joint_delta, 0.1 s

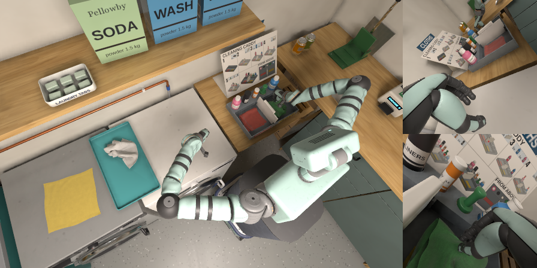R joints 82 92 -117 120 35 -50 120, 422 -408 58, 3 -1 -100, 95 -31 3, 0, tips 12 30 105, 18 41 105, 4 42 106. L joints 75 76 -78 118 106 -40 -1, 438 153 161, 4 -8 -100, -42 90 -8, 30, tips 13 -18 104, 18 -60 105, 3 -61 105. Torso joints 301. Base. Camera 132 453 1234, 29 -26 -92, -59 -80 4

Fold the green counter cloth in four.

R490481507493508467539501t501512496i499493497m500496498 L500500500501500500500501t500499500i499499500m500500500 B500500500
